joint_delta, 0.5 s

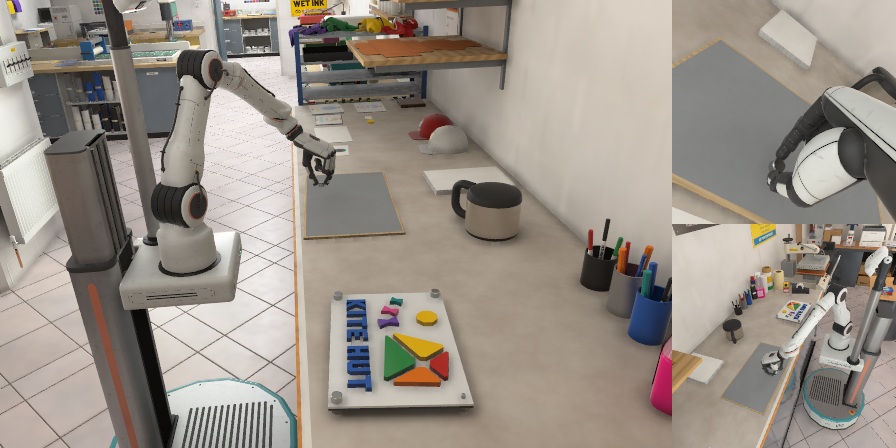R joints -60 20 104 -62 54 81, 458 470 76, 1 2 -100, 100 -6 1, 6, tips 21 46 176, 22 85 178, 9 63 93, -14 59 83, -31 58 75. Torso joints 530. Base. Camera 380 -1346 764, 6 90 -43, 100 -9 -4

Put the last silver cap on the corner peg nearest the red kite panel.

R631365681492395493494t501506499i501495498m500500500r500500500l501500500
